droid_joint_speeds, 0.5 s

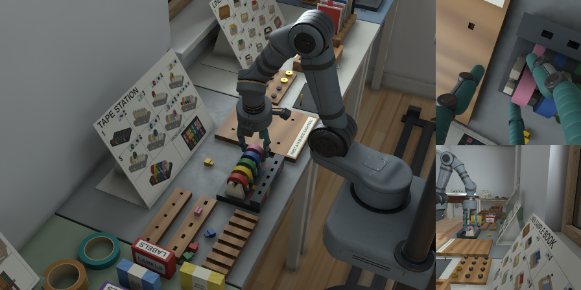R joints 14 -12 11 140 -38 36 -50, 451 -120 71, 2 -25 -97, -90 42 -13, 66. Torso joints 669. Base. Camera -16 1084 1232, 33 -67 -67, -90 -44 -1

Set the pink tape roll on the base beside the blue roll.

[0.01, 0.00, -0.01, -0.01, 0.00, 0.01, -0.02, 0.36, 0.000, 0.000, 0.000, 0.000]
